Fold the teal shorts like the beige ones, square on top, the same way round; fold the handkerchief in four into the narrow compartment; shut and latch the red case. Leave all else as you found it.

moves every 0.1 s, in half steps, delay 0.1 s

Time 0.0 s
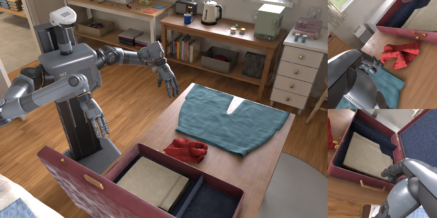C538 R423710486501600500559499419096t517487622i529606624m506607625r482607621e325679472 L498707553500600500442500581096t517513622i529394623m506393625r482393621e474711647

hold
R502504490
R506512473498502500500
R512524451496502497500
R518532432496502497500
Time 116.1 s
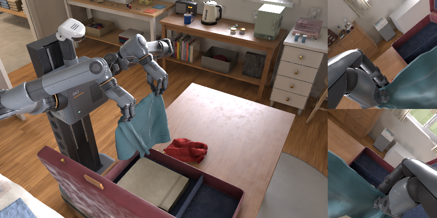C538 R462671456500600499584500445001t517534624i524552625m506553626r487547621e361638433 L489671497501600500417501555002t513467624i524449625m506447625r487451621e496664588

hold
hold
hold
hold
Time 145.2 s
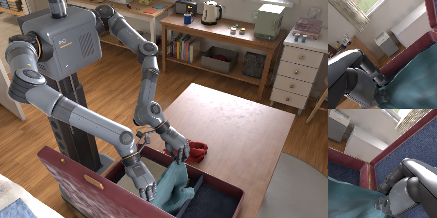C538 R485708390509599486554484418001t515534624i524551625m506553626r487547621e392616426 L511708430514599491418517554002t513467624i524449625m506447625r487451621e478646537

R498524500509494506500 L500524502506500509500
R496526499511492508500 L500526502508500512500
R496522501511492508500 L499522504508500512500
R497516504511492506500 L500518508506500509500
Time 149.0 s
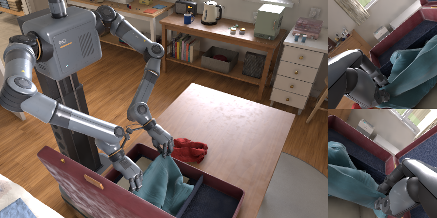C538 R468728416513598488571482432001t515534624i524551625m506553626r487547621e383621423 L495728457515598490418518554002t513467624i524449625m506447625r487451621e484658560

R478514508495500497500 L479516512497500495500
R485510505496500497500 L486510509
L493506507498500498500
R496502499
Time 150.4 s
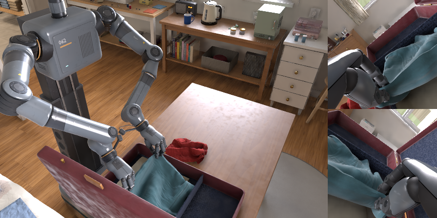C538 R460732420512599489572484433001t515534624i524551625m506553626r487547621e379623422 L487732461513599491418516554002t513467624i524449625m506447625r487451621e482661563

R473512511505500507500 L476512516505500507500
R476510509505500507500 L479510514505500505500
R480508508505500505500 L481510514505500505500
R485506505503500505500 L485506511503500505500
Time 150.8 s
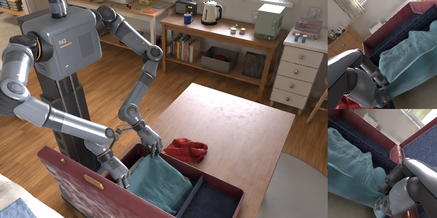C538 R455735423508599493573490432001t515534624i524551625m506553626r487547621e378623422 L482735464509599494417511555002t513467624i524449625m506447625r487451621e482662563

L493502507
R496500501
R498500500
hold
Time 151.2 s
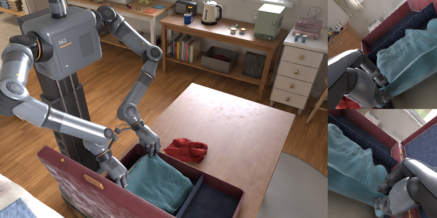C538 R454735423507600494573491432001t515534624i524551625m506553626r487547621e377623421 L481735464508600494417510555002t513467624i524449625m506447625r487451621e482662563

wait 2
R500498498
Re498500500 Le506504501
Re495502497 Le507510504
R498498500e491506496 L501498504e509516504
Re489506496 Le511518504
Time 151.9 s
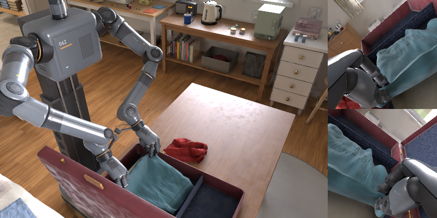C538 R454735423507600494573491432001t515534624i524551625m506553626r487547621e376624421 L481735464508600494417510555002t513467624i524449625m506447625r487451621e483664564

Re488508498 Le511522504
Re486510497 Le511524504
Re486510497 Le511524504
Re486512499 L502498502e512524502
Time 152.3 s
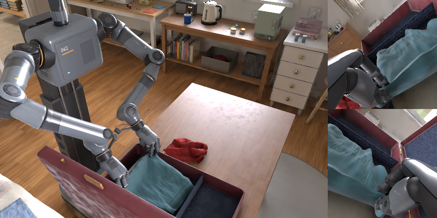C538 R454735423507600494573491432001t515534624i524551625m506553626r487547621e374626421 L481735464508600494417510555002t513467624i524449625m506447625r487451621e485668565

Re486512499 Le510524502
Re486512499 L502498502e510522502
Re488510500 Le508518502
R498500498e490508500 Le506516501
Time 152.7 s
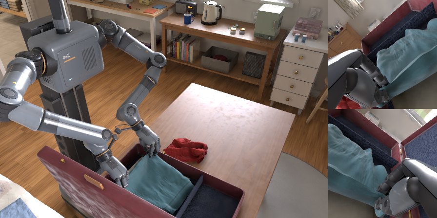C538 R454735423507600493573491432001t515534624i524551625m506553626r487547621e371629421 L481735464508600494417510555002t513467624i524449625m506447625r487451621e487674565

Re492508500 L502500502e504512501
Le502508500
R500498498
hold
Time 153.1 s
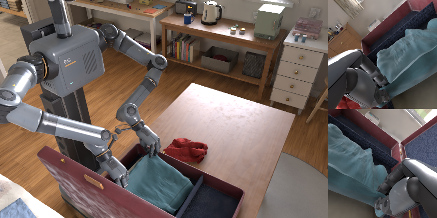C538 R454735423507600494573491432001t515534624i524551625m506553626r487547621e370630421 L481735464508600495417510555002t513467624i524449625m506447625r487451621e488676565

hold
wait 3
L499498504
Re494504501 Le504506501
R498498498e490508500 Le506512501
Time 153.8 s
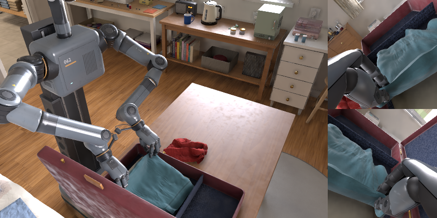C538 R454735423507600493573491432001t515534624i524551625m506553626r487547621e369630421 L481735464508600494417510555002t513467624i524449625m506447625r487451621e488677565

Re487510502 Le506516501
Re485510501 Le508518500
Re483514503 L502498502e508522500
Re483516503 Le508524500
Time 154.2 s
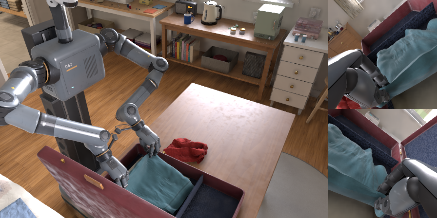C538 R454735423507600493573491432001t515534624i524551625m506553626r487547621e367633421 L481735464508600494417510555002t513467624i524449625m506447625r487451621e490681565

Re481518502 Le508524500
Re481518504 Le506524499
R500498500e481518504 Le506522499
Re483518503 Le506520499
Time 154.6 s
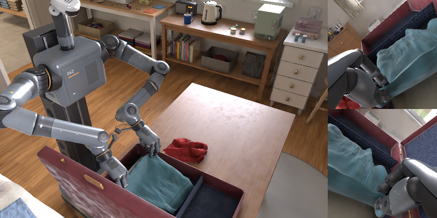C538 R454735423507600493573491432001t515534624i524551625m506553626r487547621e363638422 L481735464508600494417510555002t513467624i524449625m506447625r487451621e491687565

Re485516503 Le504518499
Re487514504 L502498502e504514499
R498500498 L502500502e502510498
Le502506500
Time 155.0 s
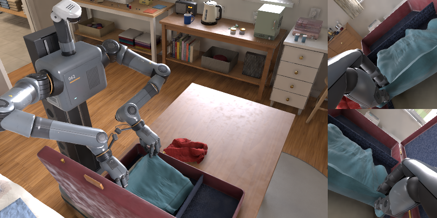C538 R454735423507600493572490432001t515534624i524551625m506553626r487547621e360641422 L481735464508600494417510555002t513467624i524449625m506447625r487451621e492690565

hold
hold
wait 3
R500500500
Re485524493
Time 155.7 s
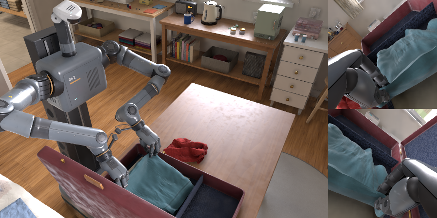C538 R454735423507600493572491432001t515534624i524551625m506553626r487547621e360641423 L481735464508600494417510555002t513467624i524449625m506447625r487451621e492690565

Re475538491
R496500497e473542492
Re475544493
Re477544493
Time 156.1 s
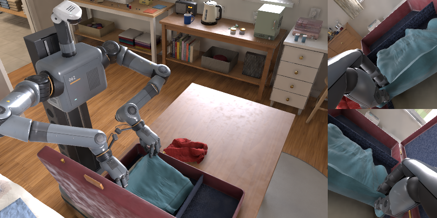C538 R454735424507600493572491432001t515534624i524551625m506553626r487547621e355650421 L481735464508600494417510555002t513467624i524449625m506447625r487451621e492690565

R498500498e480542496
Re480544498
Re482544498
Re480544500
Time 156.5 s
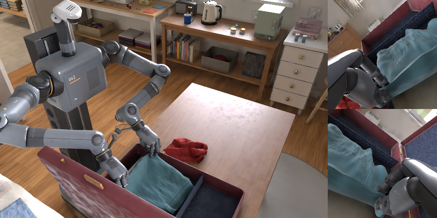C538 R454735424507600494572491432001t515534624i524551625m506553626r487547621e351659420 L481735464508600494417509555002t513467624i524449625m506447625r487451621e492690565

Re481546502
R498500498500498502500e481548502
Re483550505
Re484554507
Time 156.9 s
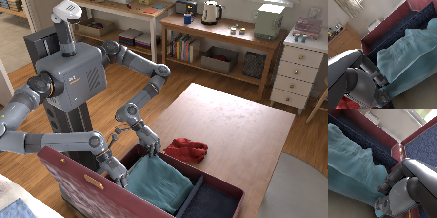C538 R454735424506600494573491432001t515534624i524551625m506553626r487547621e348669421 L481735464508600494417510555002t513467624i524449625m506447625r487451621e492690565

Re484556509
Re485558511
R496502497498498498500e485548513 L501502504500498498500
R494504501497498495500 L498504508499498496500
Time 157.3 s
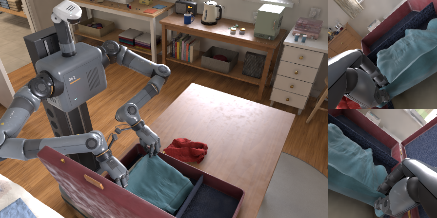C538 R454735424507600494573491432001t515534624i524551625m506553626r487547621e345681423 L481735464508600494417510555002t513467624i524449625m506447625r487451621e492690565

R491506502495496493500 L494506511495500493500
R489510506491492492500 L491510514494500489500
R486512507490490490500 L491512514493500486500
R484514507490490488500 L489514514493500486500
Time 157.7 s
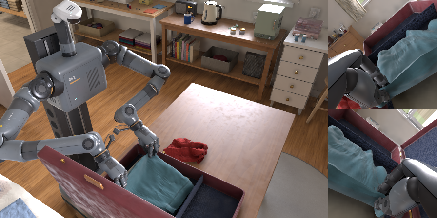C538 R453737425513599489575483436001t516534624i524551625m506553626r487547621e340681424 L479737466514599491418517554002t513467624i524449625m506447625r487451621e491692566

R484514507490492488500 L489514514493498486500
R484514507490492488500e469506512 L489516514493498486500
R485516505490492488500 L489518514493500486500
R485516505490492490500 L487516514494500489500
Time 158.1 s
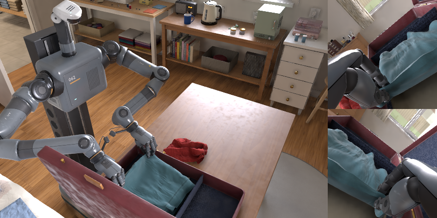C538 R450740427523596484577472442001t516534624i524551625m506553626r487547621e334681427 L477740468524596484420529552002t513467624i524449625m506447625r487451621e490695567

R494518521494488491500e468552528 L487518514494500489500
R494520519494490491500e447622569 L489520514494500489500
R483518503493496493500e438648604 L487518512496500491500
R479514494495500493500e452632617 L486512507495500493500
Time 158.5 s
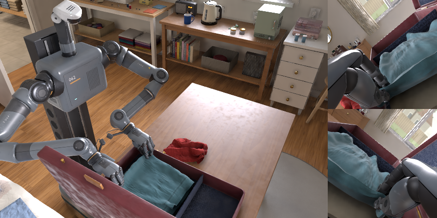C538 R449743430531593481578463449001t516534624i524551625m506553626r487547621e324701440 L475744470532593480422538551002t513467624i524449625m506447625r487451621e489698568

R483510493497500495500e473590594 L491508504
R491506492496500499500e490540547
hold
hold
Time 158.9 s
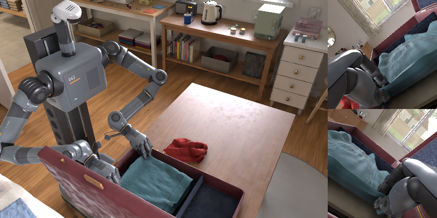C538 R446745430534592479577460450001t516534624i524551625m506553626r487547621e321713452 L473745470534591478423540550002t513467624i524449625m506447625r487451621e488699567

R499500496
hold
hold
hold
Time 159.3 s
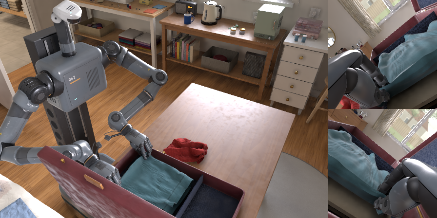C538 R447745429534592478577460450001t516534624i524551625m506553626r487547621e321713452 L473745470534592478423540550002t513467624i524449625m506447625r487451621e488699567

hold
R496498497 L501498506
R494496501 L498496508
R489492502 L494494509
R487490504 L492492511
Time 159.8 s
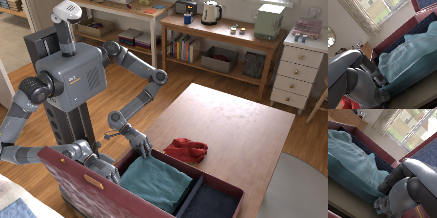C538 R446744430534592478577460450001t516534624i524551625m506553626r487547621e320713452 L472744471534592478423540550002t513467624i524449625m506447625r487451621e488699567

R487490505 L491490513
R487490505 L491490513
R489490504 L494492511
R492494500 L496494509
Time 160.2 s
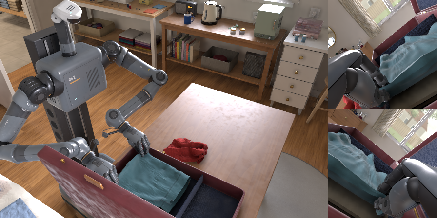C538 R443742432534592478577460450001t516534624i524551625m506553626r487547621e318712453 L470742472534592478423540550002t513467624i524449625m506447625r487451621e488699568

R494498499 L499496506
Le504492499
hold
hold
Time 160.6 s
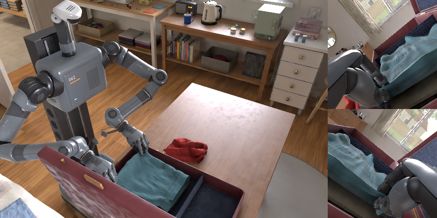C538 R443742432534592478577460450001t516534624i524551625m506553626r487547621e317711453 L469741473534592478423540550002t513467624i524449625m506447625r487451621e489698567

R498498498t505535484 L503498505t508464484
R498496498t504524490i499489495m500496496r499507501 L503496505t506475490i499511495m500504496r500495501
R499494496t502501498i501508500m500511499r499516501 L503494505t504498498i501492500m500488500r499487501
R499494496t501485500i502517500m500520499r498527502 L504494503t503514500i502480500m500479500r498479500
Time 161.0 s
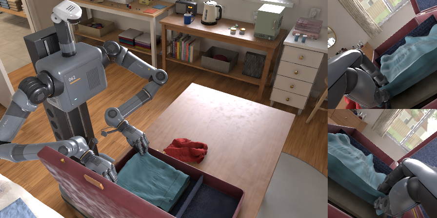C538 R442741432534592478577460450003t517536623i524554625m506556625r487554622e317711453 L469741473534592478423540550004t515465623i524446626m506443625r487445622e489698567

R500494498500500500500t500481500i502520499r498518499 Lt502519500i502480499m500484499
R502494502t499483501i502518499m500513500r499508498 L500494500i502483499m500488500r499492499
R502494502t500494500i501509499m500506500r500504499 L500494500t500506500i501492500m500495500r499493499
R500494502t500499500i500503500m500502500 L500494500i500498500
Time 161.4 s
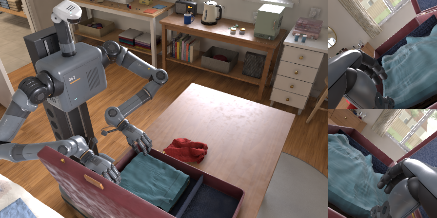C538 R442740431534592478577460450041t517518624i526575624m506575625r485572621e317710452 L470740473534592479423540550041t517482623i526425625m506425625r485429621e489698568

R500494500r500503500 L500494500
R500496500 L500494500
R500496500i500499500 L500494500
R500494500
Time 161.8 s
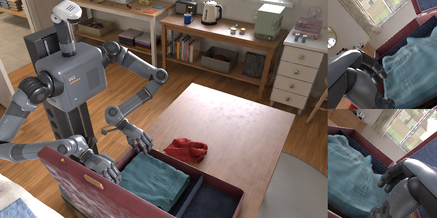C538 R442739431534592478577460450041t517518623i526575625m506575625r485575621e317710452 L470739473534592479423540550041t517482624i526425625m506425625r485425621e489698568

L500496500
L500498500
hold
hold
R502486502502502502500 L502486500502500502500
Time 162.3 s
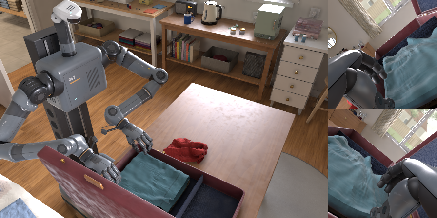C538 R442738431534592478577460450040t517518623i526575625m506575625r485575621e317710452 L470738473534592479423540550041t517482624i526425625m506425625r485425621e489698568

R506468501505504507500 L504468501505500507500
R510452500508506512500e537500471 L510452502508500512500e513476505
R512444500509510514500e549502467 L516444503509500514500e517470506
R513444498512516513500e560504465 L521444506509500514500
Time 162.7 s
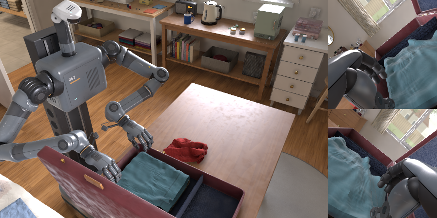C538 R444731431527594481577467445040t517518623i526575625m506575624r485575621e324710446 L471731473528594482421533552041t517482624i526425625m506425625r485425621e491693569

R511448494512520513500e566502466 L523448507509500514500
R510452492514522513500e568490459 L527452509509500516500
R511456494514524511500e566474454 L530454512509500516500
R512458492512526511500e568474459 L536456513509500514500
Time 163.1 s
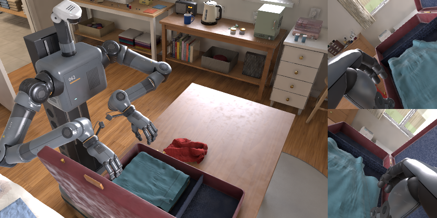C538 R446720430516598488570480432040t517518623i526575625m506575624r485575621e338707437 L476720475517598489418520554041t517482624i526425625m506425625r485425621e494688572

R512460492512524513500e567470462 L540458516509500514500
R512464492514524513500e564462464 L543462519509498514500
R514466491514524511500e558456467 L547464522509498514500
R514470491514524511500e555456472 L552468525509500514500
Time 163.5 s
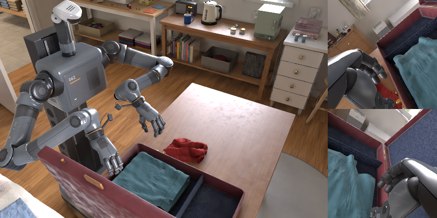C538 R448712429506600496557493418040t517518623i526575625m506575624r485575621e352700429 L484711479506600496416507554041t517482624i526425625m506425625r485425621e496682578

R514474491512522511500e549458477 L554472525509500514500
R512482492510518510500e538466483 L547482522508500512500
R507488493507514507500e527476489 L534488515505500507500
L517494507503500505500
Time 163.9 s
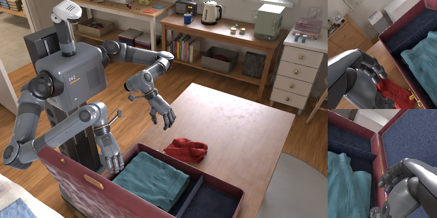C538 R451707427498600504544505410040t517518623i526575625m506575624r485575621e361692425 L495706484496600503416496554041t517482624i526425625m506425625r485425621e497678583

R500498498502502500500
hold
hold
R502500511498498500500t500502500i500498500m500498500r500498500 L514502511498502498500t500497500i500502500m500502500r500502500
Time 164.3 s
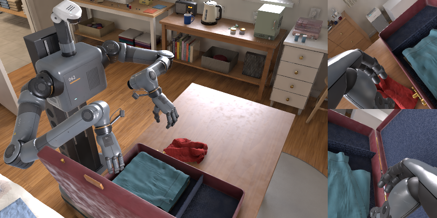C538 R451706427497600506542506409040t517518623i526575625m506575624r485575621e361692425 L496705485495600504416494554041t517482624i526425625m506425625r485425621e497678583

R503500523496498499500t500505500m500499500e503488495 L530504524498504498500t500495500
R507500536496496497500t500502500m500498500e506480493 L547508538498506498500t500498500
R511500547496496497500t500504500i500498500e514478493 L558514548498508498500
R510502551495496497500t500499500i500500501e520474494 L563518552498508498500
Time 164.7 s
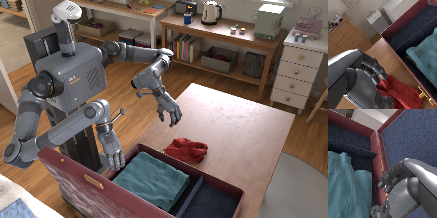C538 R452707433499600503544504410035t517521623i526573624m506573624r485573621e363689424 L503707490497600503418496557036t517479624i526427625m506426625r485427621e496677594

R510502551495496497500i500501500e518472491 L562522547498508498500
R510502553496496497500i500501500e524476495 L560524545498508498500
R510504553496496497500e527476495 L557526542498510498500
R509504555496496499500e535472497 L557528540498510498500
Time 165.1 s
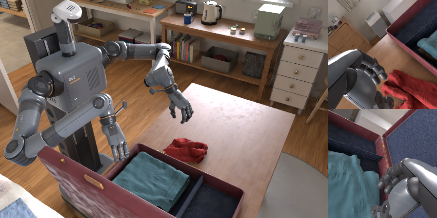C538 R454707444501600499547499412036t517521623i526573625m506573624r485573621e368683423 L517711501498600502422498563036t517479624i526427625m506427625r485427621e493675607

R511504557496496499500e539468498 L555532540498510498500
R510504559496496497500e541464500 L553536539498512498500
R510506559498496498500e541462500 L551540539498512498500
R512510562498496498500e550464506 L550544537500514500500
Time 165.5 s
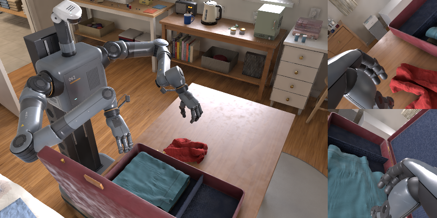C538 R457708456502600496549495413036t517520623i526573625m506573624r485573621e377675422 L529719509500600501428500569036t517479624i526427625m506427625r485427621e489674615

R512512564498496498500e553468511 L548550534500514500500
R511512566498496500500e556466513 L549556532500514500500
R511512566496496499500e563464521 L547556530500514500500
R509510555e553466519 L536548524500512500500
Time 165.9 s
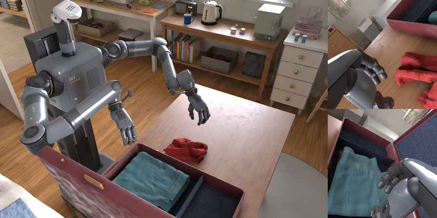C538 R459711469503600494551494414036t517520623i526573625m506573624r485573621e386670424 L539728515500600501435499576036t517479624i526427625m506427625r485427621e488675617

R509508538500498498500e536474515 L525536517500508500500
R504504519500498498500e517488507 L511518508
Re505494503
hold
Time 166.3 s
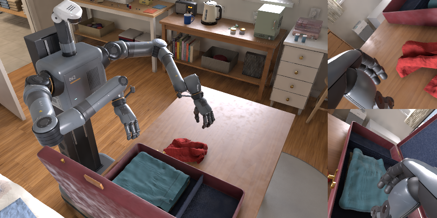C538 R461713477505600493553491415036t517520623i526573625m506573624r485573621e395664428 L545736519500600501440499580036t517479624i526427625m506427625r485427621e488677617

L500498500
hold
hold
hold
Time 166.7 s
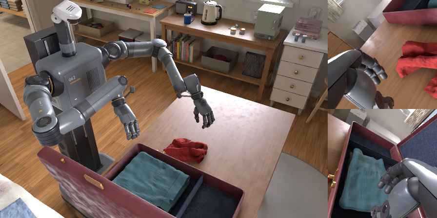C538 R461713477505600493553492415036t517520623i526573625m506573624r485573621e395664428 L545736519500600501440499580036t517479624i526427625m506427625r485427621e488677617

hold
hold
L504508489m500501500r500504500
L507516475t501493499i500504499m500503499
L508526459500498500500t500498500i500502500m500503500r500501500
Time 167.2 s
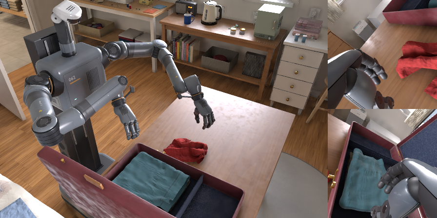C538 R461712477505600493553492415036t517520623i526573625m506573624r485573621e395664428 L545738517500600500440499580034t517478623i526428624m506428625r485430621e489679615

L510530449t500496500i500503500m500502500r500501500
L511532447t501488497i499507499m500504499
L510530453500498498500t500499500i500501500m500501500
L508530463t500504500
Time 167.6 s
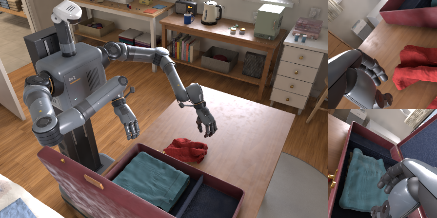C538 R461713477505600493553492415036t517520623i526573625m506573624r485573621e395664428 L548745506500600501438499579020t518469622i525433624m506431624r485430621e491686604

L506528473500498500500t499507502
L503528484500498500500
L502524492498498500500
L500524498
